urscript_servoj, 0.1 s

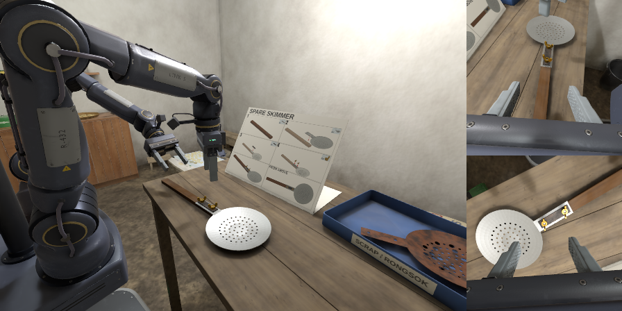R joints 18 4 17 103 -22 74 35, 382 -299 145, 0 0 -100, 51 86 0, 70. L joints -4 32 25 110 39 31 81, 395 -102 112, -1 -82 -57, -100 2 0, 70. Torso joints 388. Base. Camera 10 -726 400, 69 63 -35, 66 -75 -3
servoj([0.3175, 0.0658, 0.2934, 1.7911, -0.3830, 1.2977, 0.6146]) # right
rq_move(93) # right
servoj([-0.0695, 0.5570, 0.4376, 1.9283, 0.6744, 0.5495, 1.4212]) # left
rq_move(93) # left
set_torso([0.388])
set_base([0.000, 0.000, 0.0000])

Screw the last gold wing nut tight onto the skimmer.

halt
